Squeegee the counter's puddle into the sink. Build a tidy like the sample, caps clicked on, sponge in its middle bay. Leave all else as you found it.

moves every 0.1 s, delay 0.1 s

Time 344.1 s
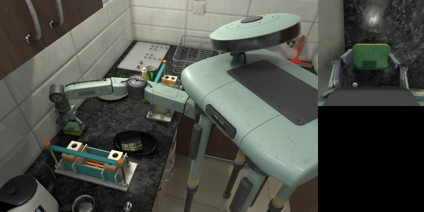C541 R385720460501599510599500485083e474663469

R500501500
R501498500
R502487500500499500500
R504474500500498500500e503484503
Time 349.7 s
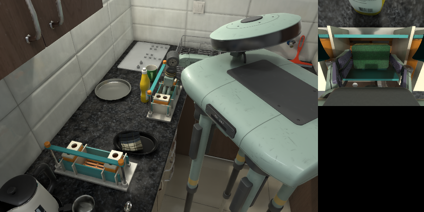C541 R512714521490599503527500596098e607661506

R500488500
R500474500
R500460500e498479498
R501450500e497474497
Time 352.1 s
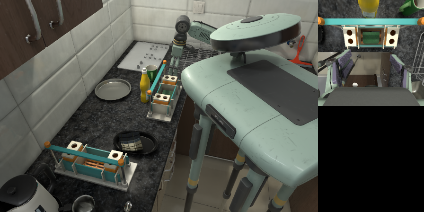C541 R522666518490599503527500596098e609640499

hold
hold
hold
hold
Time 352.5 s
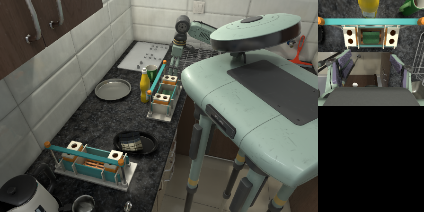C541 R522666518490599503527500596098e609640499

done
